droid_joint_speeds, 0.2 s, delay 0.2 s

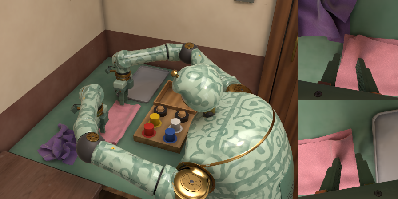R joints 128 35 -107 75 139 -99 60, 670 -228 29, 0 9 -100, 13 -99 -9, 28. L joints 124 8 -98 69 136 -101 97, 638 9 26, 0 -7 -100, 11 -99 7, 31. Torso joints 95. Base. Camera -40 808 955, 39 -70 -59, -88 -47 -3

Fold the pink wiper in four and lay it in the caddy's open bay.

[0.00, 0.00, 0.00, -0.01, 0.00, 0.00, -0.01, 0.75, 0.00, 0.00, 0.00, -0.01, 0.00, 0.00, -0.01, 0.72, 0.000, 0.000, 0.000, 0.00]
